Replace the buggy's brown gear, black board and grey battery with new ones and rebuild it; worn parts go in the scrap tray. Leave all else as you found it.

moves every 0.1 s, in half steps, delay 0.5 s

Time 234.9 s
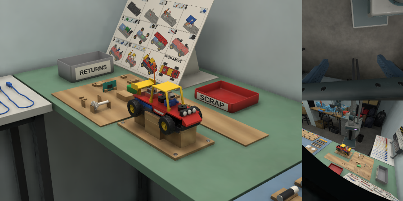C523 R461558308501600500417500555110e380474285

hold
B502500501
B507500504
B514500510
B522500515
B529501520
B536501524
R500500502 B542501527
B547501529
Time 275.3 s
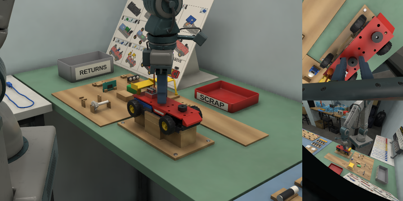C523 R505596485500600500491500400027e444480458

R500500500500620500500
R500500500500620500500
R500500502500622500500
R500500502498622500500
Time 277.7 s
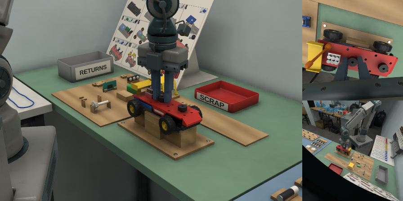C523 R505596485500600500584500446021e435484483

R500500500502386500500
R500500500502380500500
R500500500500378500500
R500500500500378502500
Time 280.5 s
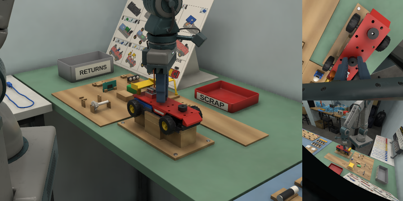C523 R505596485500600500485500401020e444480458

hold
hold
R500500500500518500500
R500500500500564500500
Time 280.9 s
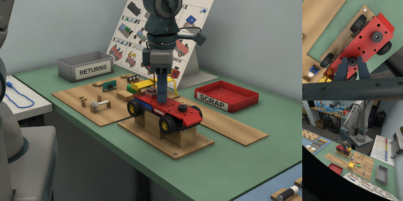C523 R505596485500600500492500400020e444480458

R500500500500604500500
R500500500500620500500
R500500500500620500500
R500500500498620500500
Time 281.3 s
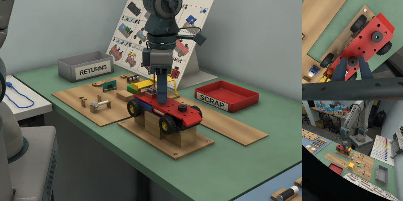C523 R505596485500600500491500400027e444480458

R498500500498622500500
R500500500500622500500
R500500500500622500500e498500509
R500500500500622500500
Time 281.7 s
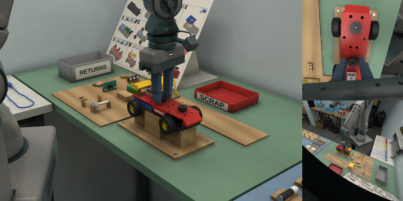C523 R505596485500600500434501425027e443480460

R500500500500620500500
R500500500500620500500
R500500500500622500500
R500500500500622500500
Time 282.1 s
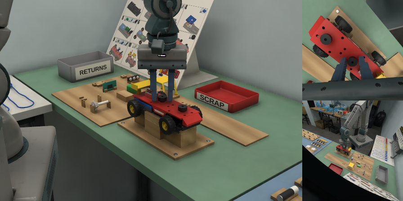C523 R505596485500600500401500515027e441480464

R500500500498620500500
R500500500498620500500
R500500500500622500500
R500498500500622500500
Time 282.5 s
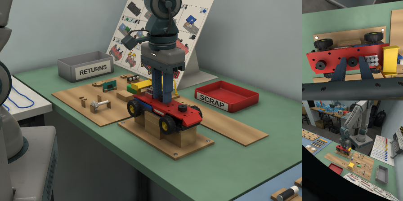C523 R505596485500600500440500580027e441480466

R500498500500622500500
R500500502500620500500
R498502500500620500500
R500500500500622500500
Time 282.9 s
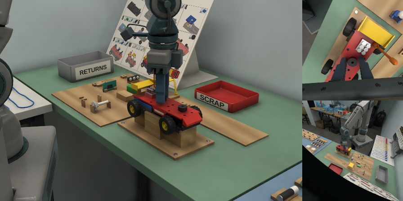C523 R505596485500600500525500597027e439481471

R500500500498622498500
R500500500498620498500e490508531
R500500500500602500473
R500500498500558500500
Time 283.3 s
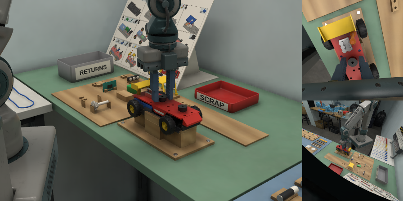C523 R505596485500600500595500531027e438482475

R500500500
hold
R500500500500480500500
R500500500500436500500
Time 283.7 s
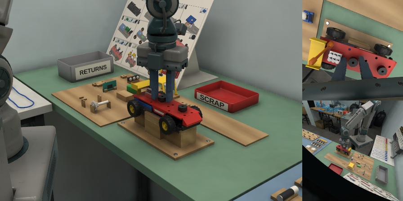C523 R505596485500600500584500446026e435483482

R500500500500396500500
R500500500500380500500
R500500500500380500500
R500500500500380500500
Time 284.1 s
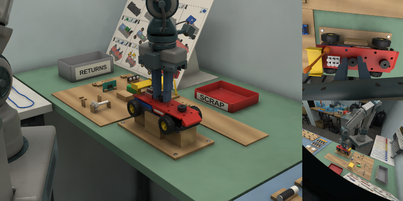C523 R505596485500600500576500435020e435484484

R500500500500378502500
R500500500500378502500
R500500500500378502500
R500500500502380502500
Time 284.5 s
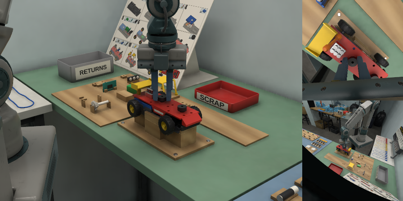C523 R505596485500600500600500503020e436482479

R500500500502380502500
R500500500500378500500
R500500500500378500500
R500500500500380500500
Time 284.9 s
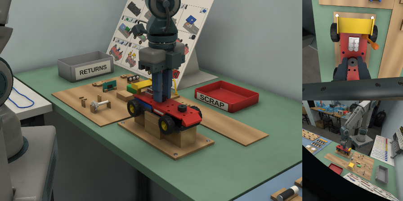C523 R505596485500600500560500580020e438481473

R500500500500380500500
R500500500500378500500
R500500500500378500500
R500500500500378502500
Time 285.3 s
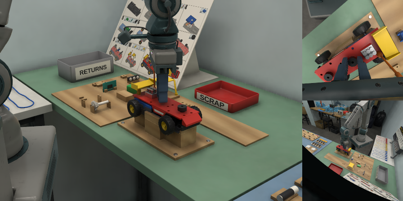C523 R505596485500600500476500597020e440480468

R500500500500378502500
R500500500502378502500
R500500500502380500500
R500500500502380500500
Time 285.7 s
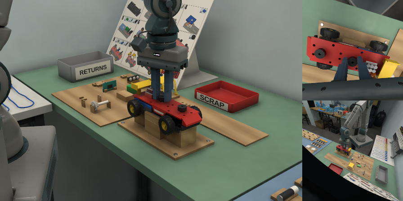C523 R505596485501600500409501542020e441480465

R500500500500378500500
R500500500500378500500
R500500500500398500500
R500500500500444500500
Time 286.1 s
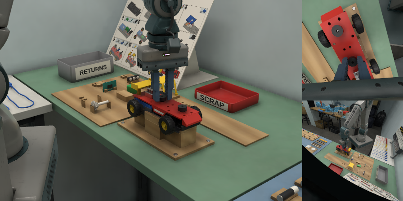C523 R505596485500600500406500466020e442480462

R500500500500482500500
hold
hold
R500500500500500500510
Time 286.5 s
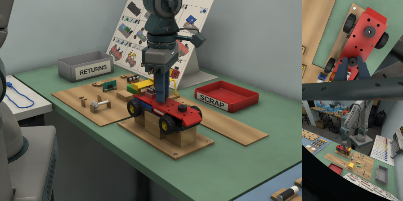C523 R505596485501600500477500403020e443479459

R500500500500500500507
hold
hold
R498500500500518500500
